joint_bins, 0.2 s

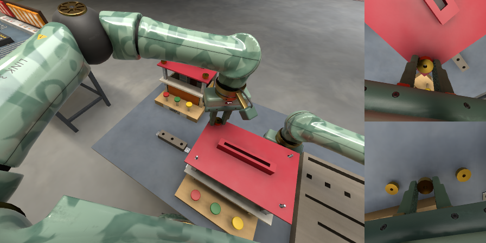R joints 67 55 -83 105 94 -91 -76, 439 -279 49, 1 0 -100, -43 -91 0, 27. L joints 106 4 -99 91 127 -98 131, 433 -45 227, 0 0 -100, -27 96 0, 27. Torso joints 317. Base. Camera 147 14 584, 59 12 -80, 19 -98 0

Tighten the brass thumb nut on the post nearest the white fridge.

143 135 131 142 148 111 137 0 113 130 144 128 122 109 50 0 129 128 128 128
